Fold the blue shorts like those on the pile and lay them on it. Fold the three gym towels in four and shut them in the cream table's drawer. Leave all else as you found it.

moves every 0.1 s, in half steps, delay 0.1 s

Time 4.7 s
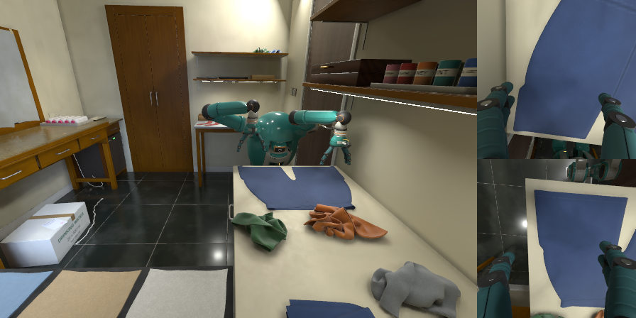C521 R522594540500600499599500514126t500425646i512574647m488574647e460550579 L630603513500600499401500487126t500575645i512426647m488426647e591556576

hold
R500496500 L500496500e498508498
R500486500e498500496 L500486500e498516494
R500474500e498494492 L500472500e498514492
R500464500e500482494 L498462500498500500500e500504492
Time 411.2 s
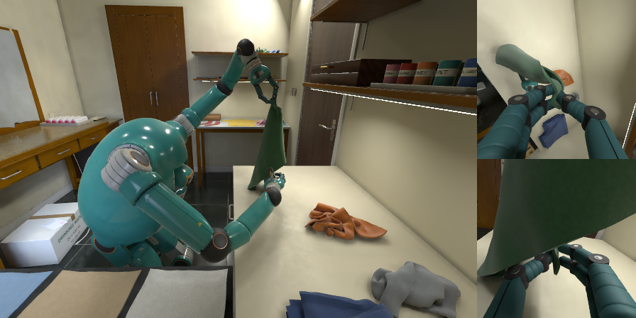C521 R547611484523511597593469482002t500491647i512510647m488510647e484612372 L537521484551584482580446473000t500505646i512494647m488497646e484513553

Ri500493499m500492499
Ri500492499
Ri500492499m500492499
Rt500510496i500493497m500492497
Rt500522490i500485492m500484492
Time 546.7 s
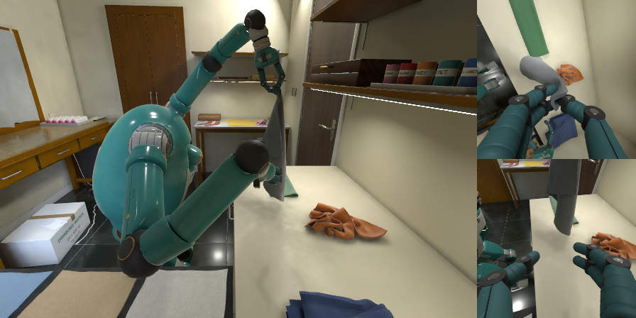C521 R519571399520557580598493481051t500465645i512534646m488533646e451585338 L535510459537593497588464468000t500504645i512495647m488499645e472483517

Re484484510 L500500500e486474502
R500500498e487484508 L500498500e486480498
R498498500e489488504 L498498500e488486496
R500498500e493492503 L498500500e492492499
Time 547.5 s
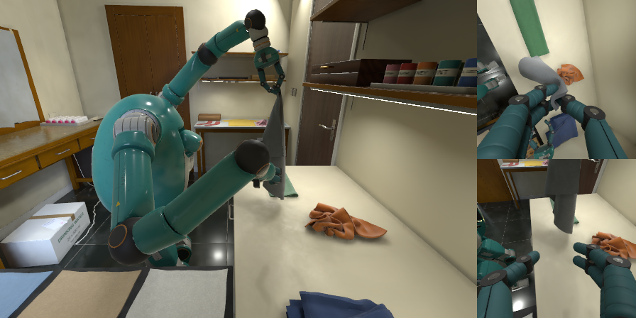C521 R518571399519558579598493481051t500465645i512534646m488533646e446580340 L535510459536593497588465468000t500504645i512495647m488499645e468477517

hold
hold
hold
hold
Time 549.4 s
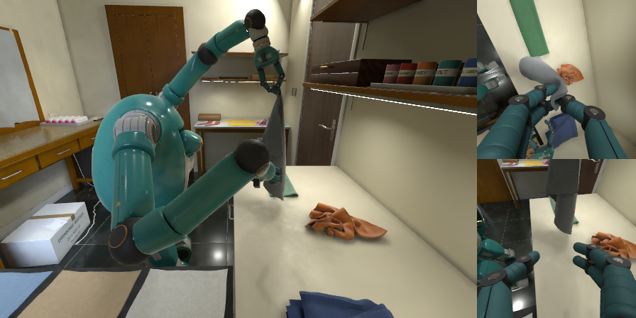C521 R519571399520558579598493481051t500465645i512534646m488533646e447580340 L535509459537593497588464468000t500504645i512495647m488499645e468476517

hold
hold
hold
hold
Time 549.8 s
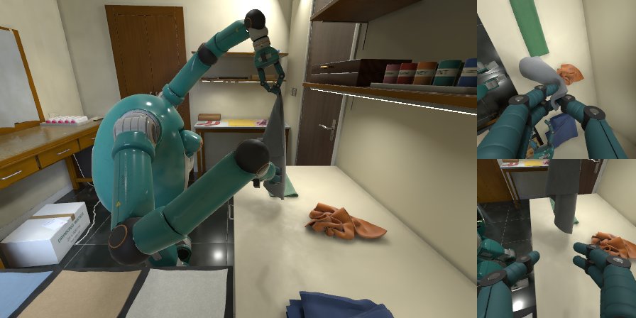C521 R519571399520558579598493481051t500465645i512534646m488533646e447580340 L535509459537593497588464468000t500504645i512495647m488499645e468476517

hold
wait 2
L498500502
L494500501501498504500
L488500502501498508500
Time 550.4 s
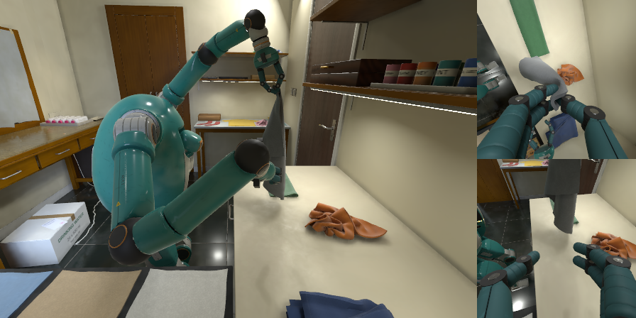C521 R519571399520558579598493481051t500465645i512534646m488533646e447580340 L535509460537593497588464468000t500504645i512495647m488499645e468476517

L481500503502500512500
L477500507504500517500
L473502506505500521500
L469504508507498523500
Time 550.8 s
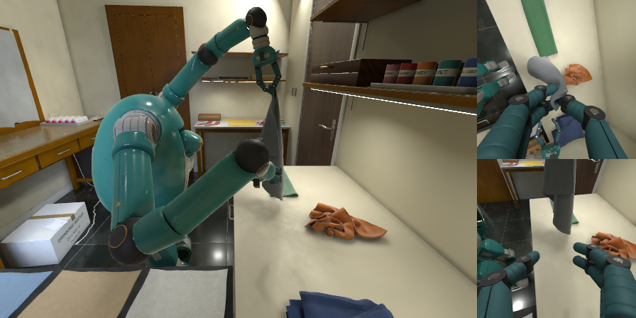C521 R519571399520558579598493481051t500465645i512534646m488533646e447580340 L531510461528596499591473468000t500504645i512495647m488499645e468477515

L466502509506498525500
L464502509506500527500
L464504509506500529500
L464504509506498527500
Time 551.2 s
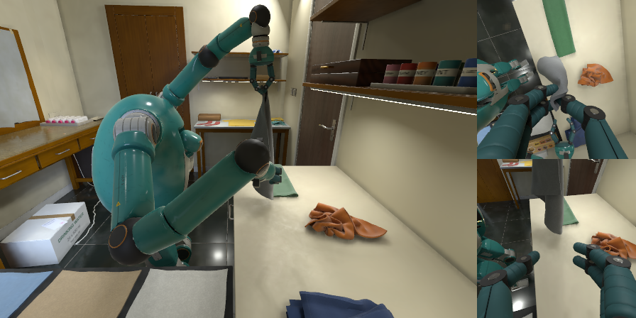C521 R519571399520558579598493481051t500465645i512534646m488533646e447580340 L523510463510599504594492467000t500504646i512495647m488499645e470479511

L464504509506498525500
L469502508507500523500e494502475
L475504506507500521500e479488465
L477504505506500517500e468482459
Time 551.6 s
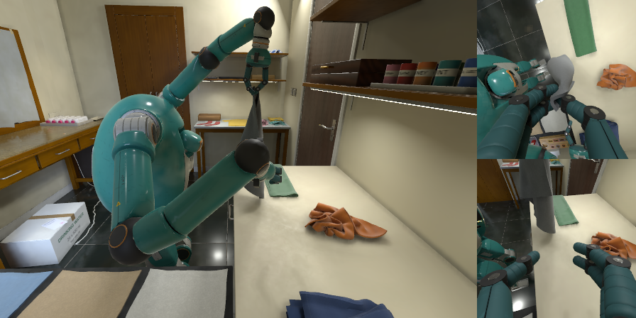C521 R519571399520558579598493481051t500465645i512534646m488533646e447580340 L515511465489599510594513468000t500504646i512495647m488499645e470481507

L481508505504500515500e468486459
R500494500 L481490505501498508500e462480458
L491504507e481494467
L493500505499500504500e483494475
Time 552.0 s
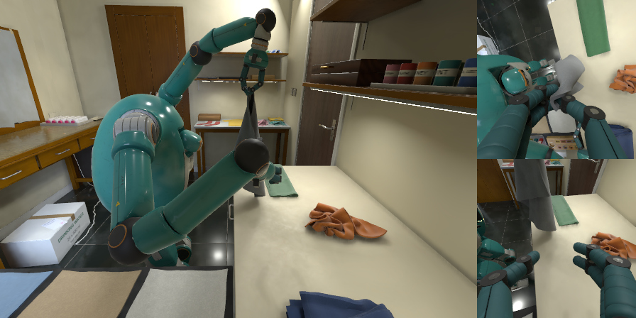C521 R518571399520558579598493481051t500465645i512534646m488533646e447580340 L510512466480597512592523469000t500504646i512495647m488499645e463478498

L493498503500500502500e486494482
L502510502e503504494
hold
hold
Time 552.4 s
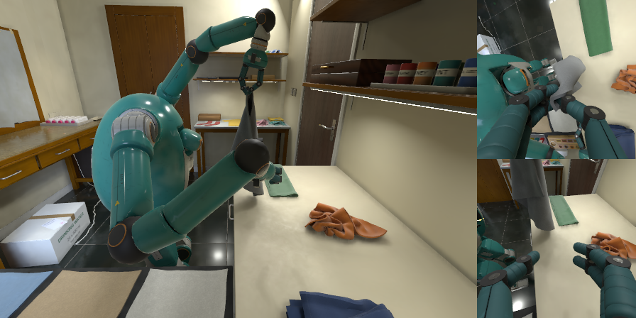C521 R519571399520558579598493481051t500465645i512534646m488533646e446579341 L510512466479597512592524469000t500504646i512495647m488499645e460477495

hold
hold
hold
hold
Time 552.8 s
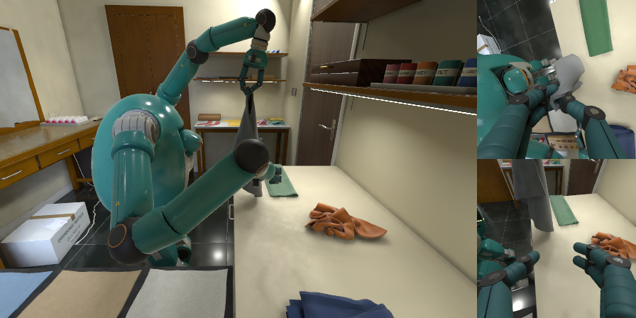C521 R518571399520558579598493481051t500465645i512534646m488533646e446579340 L510512466479597512592524469000t500504646i512495647m488499645e460477495

hold
hold
hold
hold
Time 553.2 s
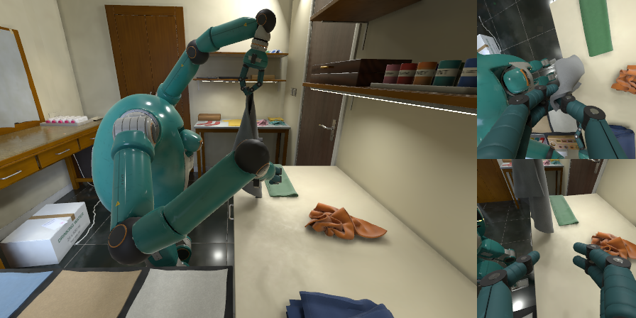C521 R518571399520558579598493481051t500465645i512534646m488533646e446580340 L510512466479597512592524469000t500504646i512495647m488499645e460477495

hold
hold
hold
hold
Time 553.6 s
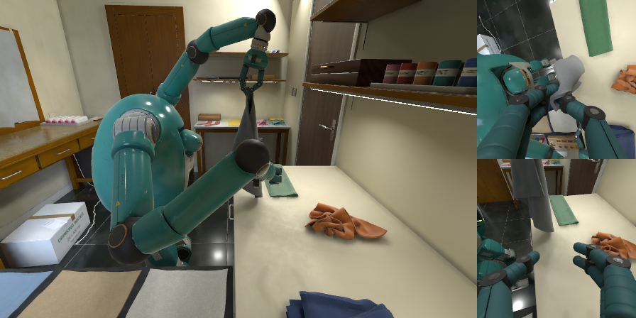C521 R519571399520558579598493481051t500465645i512534646m488533646e446580340 L510512466479597512592524469000t500504646i512495647m488499645e460477495

hold
hold
hold
hold
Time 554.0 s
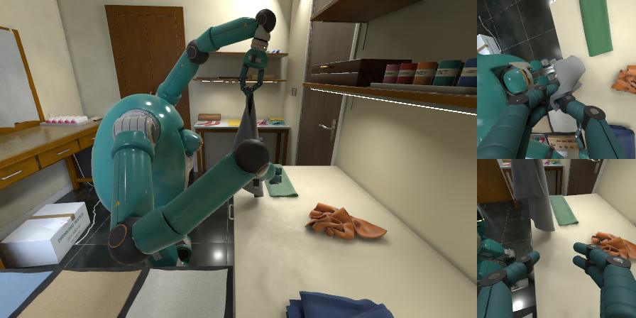C521 R519571399520558579598493481051t500465645i512534646m488533646e446580340 L510512466479597512592524469000t500504646i512495647m488499645e460477495

hold
hold
hold
hold
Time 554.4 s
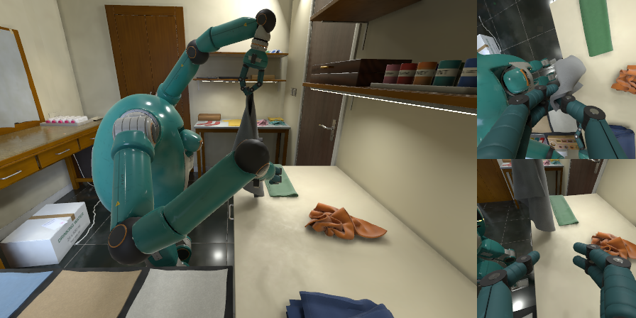C521 R519571399520558579598493481051t500465645i512534646m488533646e446580340 L510512466479597512592524469000t500504646i512495647m488499645e460477495

hold
hold
hold
hold
hold
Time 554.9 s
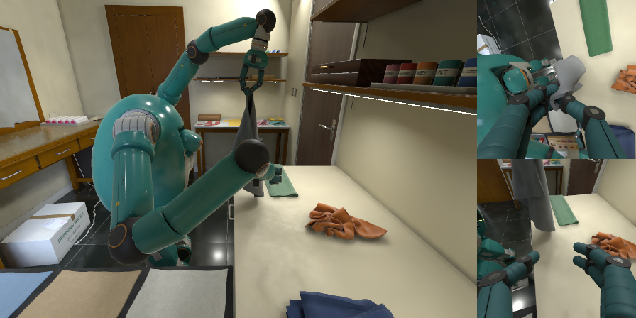C521 R519571399520558579598493481051t500465645i512534646m488533646e446580340 L510512466479597512592524469000t500504646i512495647m488499645e460477495

hold
hold
hold
hold
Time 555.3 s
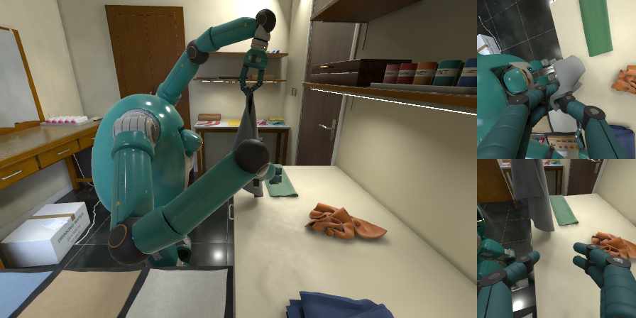C521 R519571399520558579598493481051t500465645i512534646m488533646e446580340 L510512466479597512592524469000t500504646i512495647m488499645e460477495

hold
hold
hold
hold
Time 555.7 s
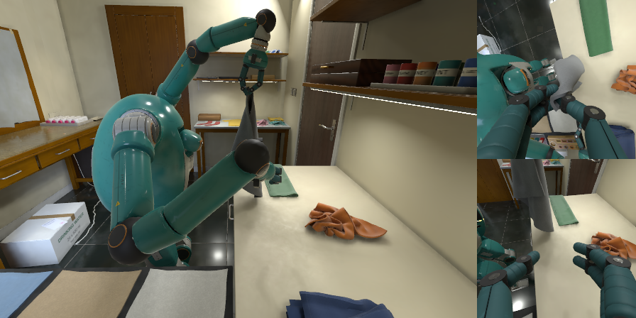C521 R519571399520558579598493481051t500465645i512534646m488533646e446580340 L510512466479597512592524469000t500504646i512495647m488499645e460477495

hold
hold
hold
hold
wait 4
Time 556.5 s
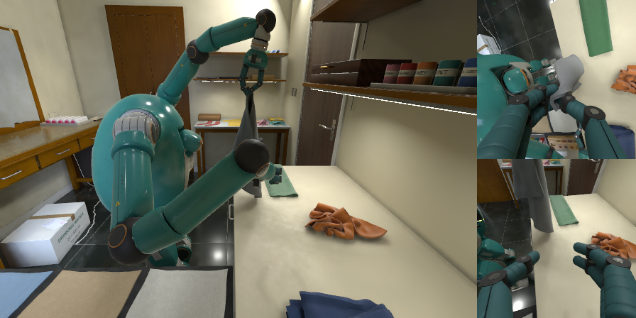C521 R519571399520558579598493481051t500465645i512534646m488533646e446580340 L510512466479597512592524469000t500504646i512495647m488499645e460477495

hold
hold
hold
hold
